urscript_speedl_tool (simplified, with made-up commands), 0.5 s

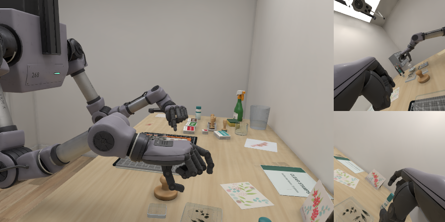R 75 262 487, 56 83 -2, 83 -56 -4, 40, tips 15 8 118, 24 84 118, 5 44 74, -11 40 66, -27 37 59. L 47 258 905, 20 71 -68, -21 71 68, 0, tips 21 -44 81, 20 -47 125, 5 -44 75, -11 -40 66, -27 -38 60. Base. Camera 400, 1 20 98, 100 -3 0

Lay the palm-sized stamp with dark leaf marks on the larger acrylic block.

right: speedl(in_tool([-0.007, 0.005, -0.019, -0.15, -0.01, -0.01]), a=5)
right: rq_move(147)
right: set_thumb([0.000, 0.000, 0.000])
right: set_index([0.000, 0.000, 0.000])
right: set_middle([0.000, 0.000, 0.000])
right: set_ring([0.000, 0.000, 0.000])
right: set_little([0.000, 0.000, 0.000])
left: speedl(in_tool([0.000, 0.000, 0.000, 0.00, 0.00, 0.00]), a=5)
left: rq_move(255)
left: set_thumb([0.000, 0.000, 0.000])
left: set_index([0.000, 0.000, 0.000])
left: set_middle([0.000, 0.000, 0.000])
left: set_ring([0.000, 0.000, 0.000])
left: set_little([0.000, 0.000, 0.000])
set_base([0.000, 0.000, 0.000])
